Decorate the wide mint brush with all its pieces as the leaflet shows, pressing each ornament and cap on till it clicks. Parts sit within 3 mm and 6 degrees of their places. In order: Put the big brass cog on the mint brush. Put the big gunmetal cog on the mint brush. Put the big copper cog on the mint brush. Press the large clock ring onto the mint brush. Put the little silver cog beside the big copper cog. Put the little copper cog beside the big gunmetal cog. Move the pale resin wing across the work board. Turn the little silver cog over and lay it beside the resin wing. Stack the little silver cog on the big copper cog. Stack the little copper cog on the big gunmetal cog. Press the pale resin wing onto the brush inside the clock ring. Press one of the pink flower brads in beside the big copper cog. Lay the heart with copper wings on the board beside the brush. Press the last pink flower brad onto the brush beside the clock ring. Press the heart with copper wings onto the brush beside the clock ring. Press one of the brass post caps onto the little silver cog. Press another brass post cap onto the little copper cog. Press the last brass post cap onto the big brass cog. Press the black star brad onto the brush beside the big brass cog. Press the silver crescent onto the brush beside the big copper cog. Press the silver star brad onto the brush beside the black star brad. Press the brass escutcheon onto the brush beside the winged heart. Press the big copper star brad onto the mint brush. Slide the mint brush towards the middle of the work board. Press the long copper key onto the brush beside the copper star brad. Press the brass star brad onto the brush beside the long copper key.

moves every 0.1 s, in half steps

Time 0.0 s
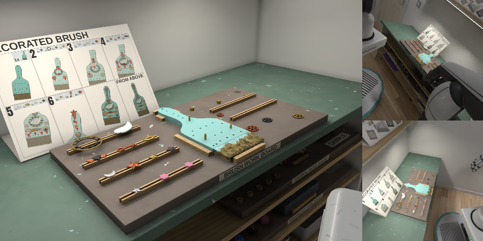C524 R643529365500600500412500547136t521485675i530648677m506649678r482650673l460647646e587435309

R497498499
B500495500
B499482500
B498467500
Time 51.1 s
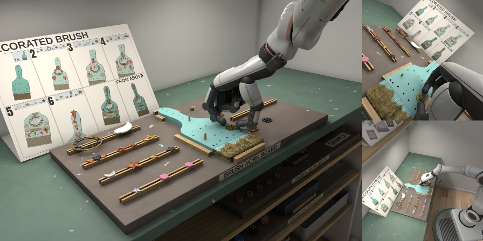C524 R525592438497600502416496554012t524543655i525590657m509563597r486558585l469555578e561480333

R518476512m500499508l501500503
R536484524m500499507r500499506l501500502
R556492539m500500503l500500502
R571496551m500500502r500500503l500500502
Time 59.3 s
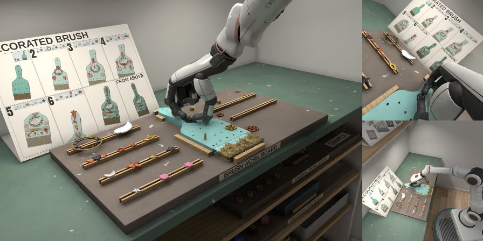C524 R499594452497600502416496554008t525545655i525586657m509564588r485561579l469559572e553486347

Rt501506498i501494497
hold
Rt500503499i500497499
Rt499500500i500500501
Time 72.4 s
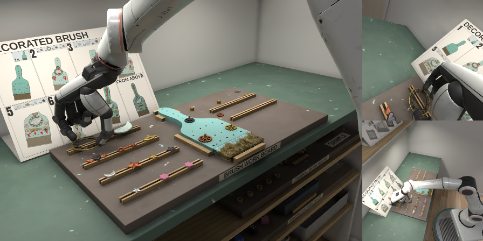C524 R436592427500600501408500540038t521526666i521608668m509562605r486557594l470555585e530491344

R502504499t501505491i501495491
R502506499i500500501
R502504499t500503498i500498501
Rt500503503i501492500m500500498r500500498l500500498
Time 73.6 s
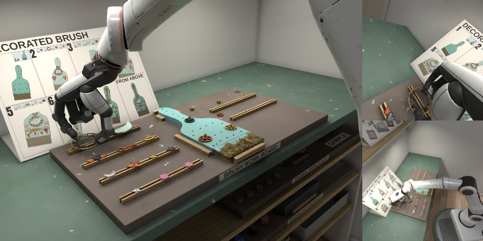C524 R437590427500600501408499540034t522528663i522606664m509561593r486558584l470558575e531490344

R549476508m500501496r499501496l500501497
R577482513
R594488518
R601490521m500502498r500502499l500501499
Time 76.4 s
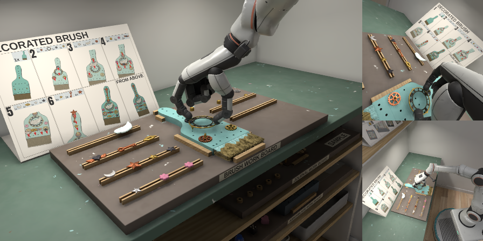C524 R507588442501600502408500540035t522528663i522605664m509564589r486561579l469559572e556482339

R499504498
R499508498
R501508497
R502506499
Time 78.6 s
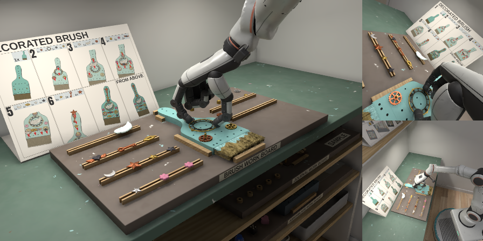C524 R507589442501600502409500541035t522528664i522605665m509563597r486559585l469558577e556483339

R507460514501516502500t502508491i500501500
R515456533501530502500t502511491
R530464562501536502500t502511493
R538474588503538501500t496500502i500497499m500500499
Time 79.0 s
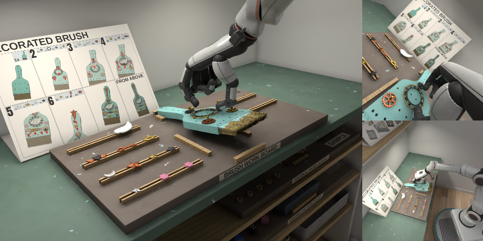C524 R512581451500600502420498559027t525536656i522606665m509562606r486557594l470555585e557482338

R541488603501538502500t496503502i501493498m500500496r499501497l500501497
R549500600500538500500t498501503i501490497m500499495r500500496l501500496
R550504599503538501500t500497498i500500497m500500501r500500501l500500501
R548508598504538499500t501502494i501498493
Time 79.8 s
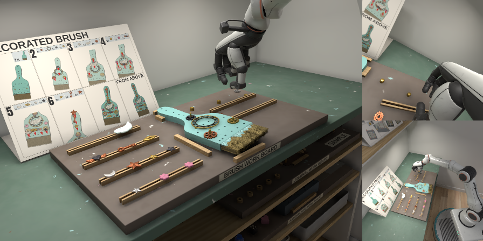C524 R533584494499600501465499594014t525542654i525592657m509562605r486557594l470555585e557496362

R546522597506538498500i500496500
R544522593506538498500
R540522580504538499500t500502500
R532522565504536499500t500500499i500498499r500500499l500500499
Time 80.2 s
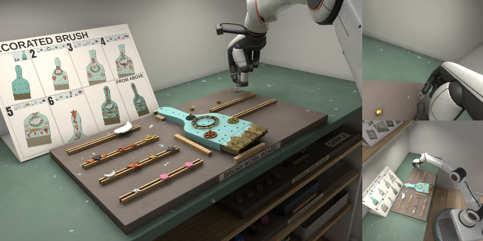C524 R542589513499600501492499600012t524542655i525589657m509562605r486557594l470555585e557510376

R522520543506528498500t501503499i501495498m500500497r500501497l500500497
R514516527505520497500t500499500i500499500m500500501r499500500l501500500
R506508513503510498500t500503499i500498499m499500500r500500499l501500500
R501504502503504498500t500501501i500502501m499500502r500500502l500500502
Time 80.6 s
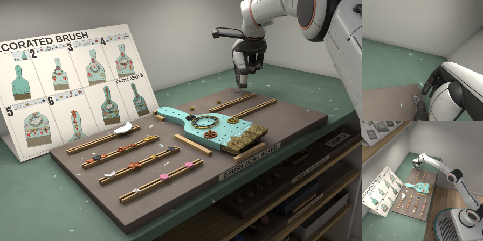C524 R544593518499600503505497600009t524544654i525587656m509562605r486557593l470555584e556517380

hold
Rm500500501
hold
R497504499
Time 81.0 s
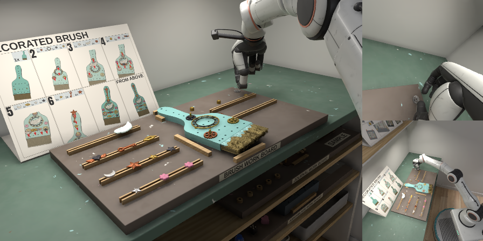C524 R544593518500600504505496600009t524544655i525588657m509562605r486557594l469555585e556516380

R494512499
R492518498
R493516500
R496512498
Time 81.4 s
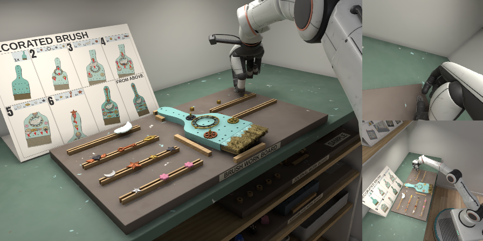C524 R542597519500600504505496600009t524544655i525588657m509562605r486557594l469555585e555517381

R499510498
R501506497
R501504497
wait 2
R502500499
hold
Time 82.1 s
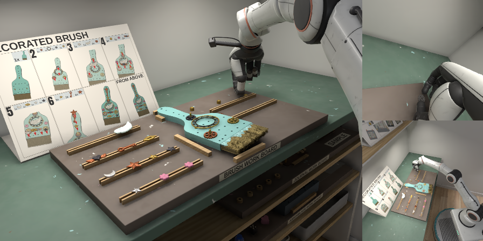C524 R542598518500600504505496600009t525544655i525588657m509562605r486557594l469555585e555518381

Ri499501500
R501498497t500503500i500497500
Rt500505500i500495500
hold
Rt500504500i501495500
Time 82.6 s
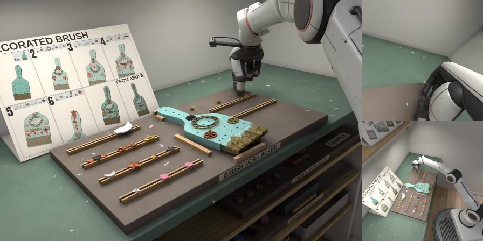C524 R542598518500600504505496600003t525548655i525585657m509561605r486557594l469555585e555517381

Rt500498500i500499500
R501498497t500502498i500496498m500500499r500500498l501500498
Rm500500496r500500496l501501496
Rt500504498i501496498r500500496
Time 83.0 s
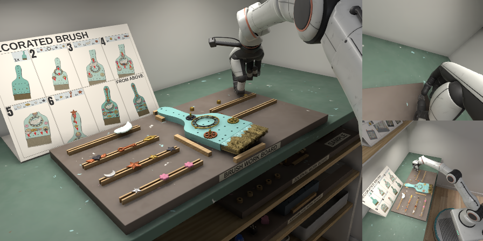C524 R542598518500600504505496600004t525548654i525584656m509562603r486557591l470556582e555517381

Ri501495498m500500496r500500496l500501497
Rt500505498m500500496r500501496l500501497
Ri501494498m500500495r500500496l500501497
Ri500495498m500500496r500501496l501501497
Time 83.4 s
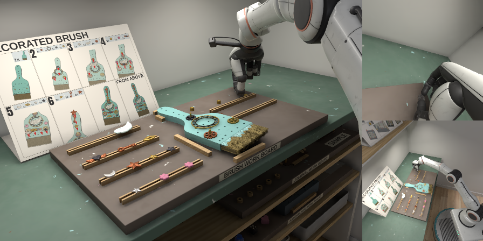C524 R542598518500600504505496600004t525548654i526584657m509562597r486558587l470557578e555517381

Rm500500496r500501496l501501497
R501492497i501495498m500500496r500501496l500501497
R502484499m500500496r499501496l500501497
R497474488500494500500m500501496r499501497l500501497
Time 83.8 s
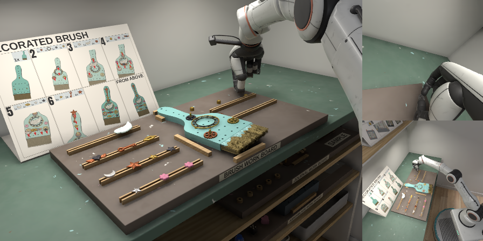C524 R542596518500600504504496600004t524548654i526584657m509562592r486559582l469559574e555517381

R490472468500484500500
R482472445500478500500m500502498r500502498
R474476423498476501500m500501498l500500499
R468478410498476501500t501506498i501493497
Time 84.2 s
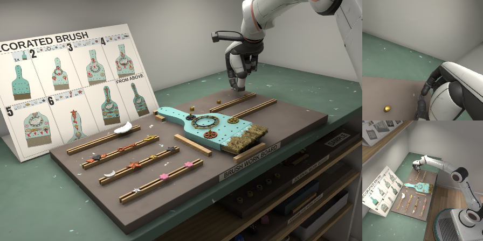C524 R538591505500600504488496599004t524548654i526583657m509564589r486561580l469559573e556506372

R466482404498476501500t501507497i501493496
R469484405498476501500t501508497i501492496
R469488405497476502500t501510496i502491495
R467488406497476502500t501511496i502490495
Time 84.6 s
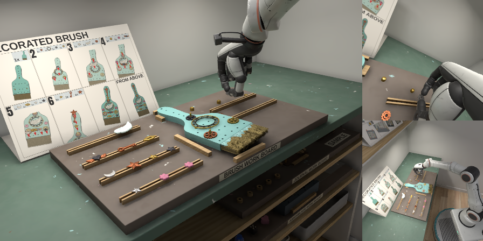C524 R531588485499600505471495595004t525548655i525583657m509564589r486561580l469559572e556492357

R466490407497476502500
R465490403496476501500
R466492404496476501500
R466492404496474501500
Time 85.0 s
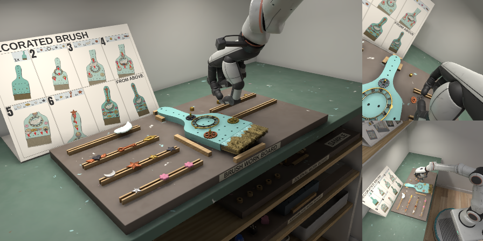C524 R523587465499600505454495589004t525548655i526583657m509564589r486561580l469559572e557484343

R467494406497474502500
R465494405497476502500
R464496404496476501500
R466498407496476501500
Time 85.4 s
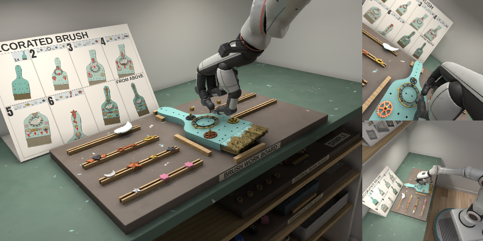C524 R516586445498600504439495579004t525548655i526583657m509564589r486561580l469559572e558479329

R467500406497474502500
R468502410497474502500
R474504426496476501500
R480508446496478501500
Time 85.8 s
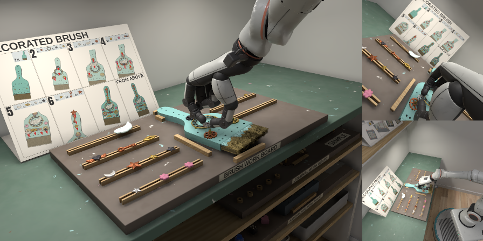C524 R510587428498600504426496567004t525548655i526583657m509564589r486561580l469559572e559477318

R488510465496484501500
R492508481497490502500
Rt501509496i502492496
R501502497t500506497i501495497m500501500r499501499
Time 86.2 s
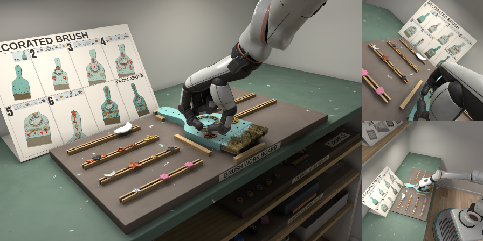C524 R508588424497600503422496562004t525548655i526583657m509564589r486561580l469559572e559477317

Rt500505498
Ri500496498
hold
hold
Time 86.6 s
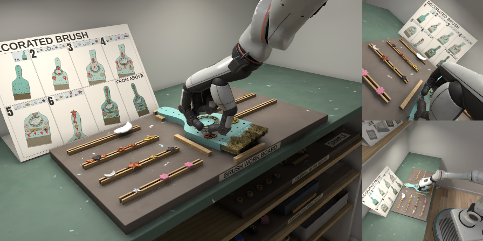C524 R508588424497600502422496562005t524548655i525583657m509564589r485561579l468559572e559477318

R498500501
hold
R500502500
R500504500
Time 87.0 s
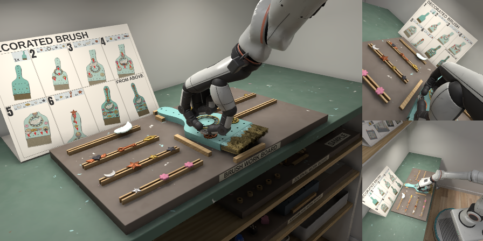C524 R508589424497600502422496562005t524548655i525583657m509564589r485561579l468559572e559477318

R500506500
R499508498
R501508497
R502508499
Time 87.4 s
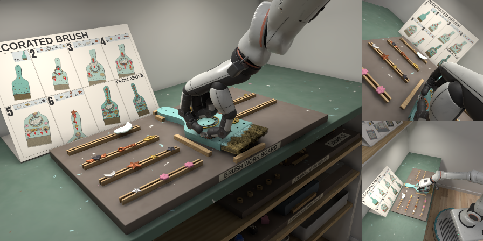C524 R508591424497600502422496562005t524548655i525583657m509564589r485561579l468559572e559477319

R502508499
R500508500
R499506498t501505498i501495498
R500498500t501506497i501493497
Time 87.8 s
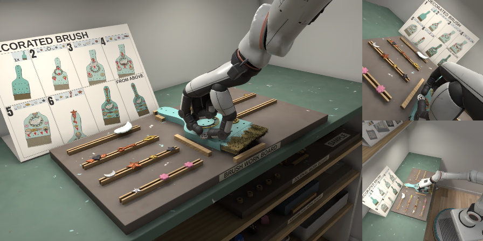C524 R508591424497600502422496562004t524548654i525584657m509564589r485561579l468559572e559477320

Rt501507497
Rt501508497i501492496
R501500497
hold
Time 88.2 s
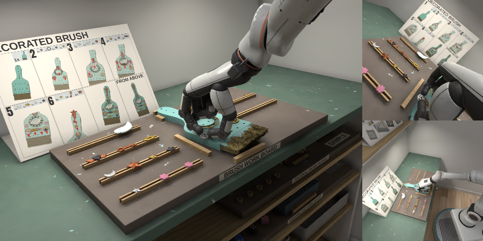C524 R508591424497600502422496562004t524548655i525584657m509564589r485561579l468559572e559477319

hold
hold
R500504500501500497500
R498506501
R500506500t501509497i502491496
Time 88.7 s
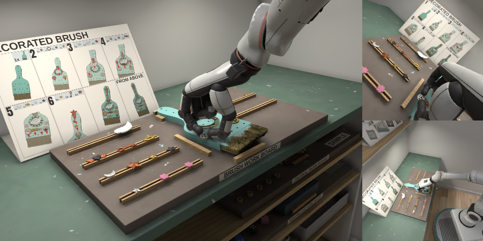C524 R508591424498600502422497562004t524548654i525584657m509564589r485561579l468559572e559477320

R502500499t501510496i502490495
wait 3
R500500500
hold
hold
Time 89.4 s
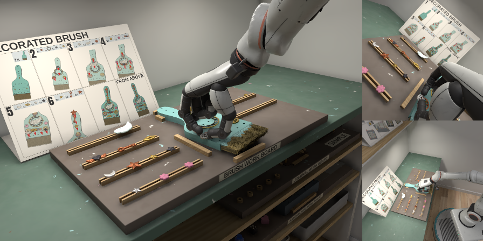C524 R508591424498600502422497562004t524548655i525584657m509564589r485561579l468559572e559477319

R502494499501500502500
R502488499
R500484500499502503500
R499486498
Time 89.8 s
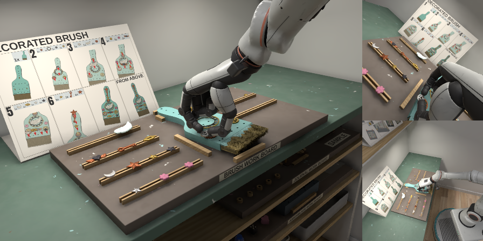C524 R508590424497600503422496563004t524548655i525584657m509564589r485561579l468559572e559477318

R499492498500500500500
Rt502511495i502489494
R500498500
hold
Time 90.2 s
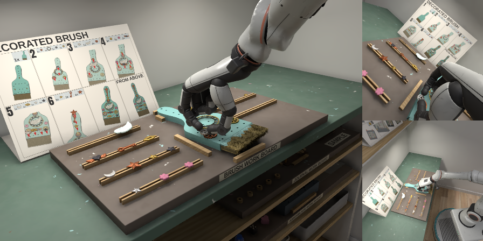C524 R508589424497600502422496563004t524548655i525584657m509564589r485561579l468559572e559477318

hold
R503500501
hold
R503502501
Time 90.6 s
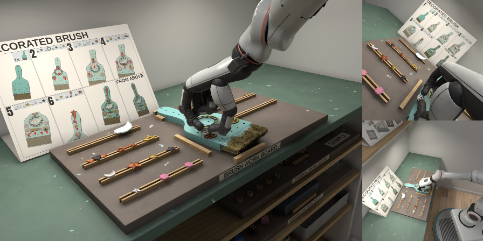C524 R508589425496600502422496563004t524548655i525583657m509564589r485561579l468559572e559477318

R502504499
R500506500
R500508500
R499508498
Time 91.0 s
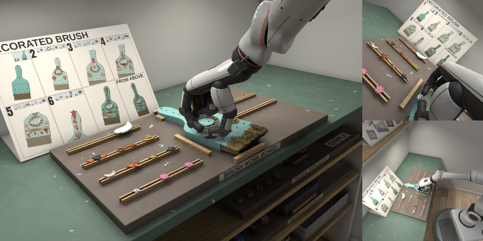C524 R509590425497600502422496563004t524548655i525583657m509564589r485561579l468559572e559477319

R501510497
R501510497
R500508500
R500498500
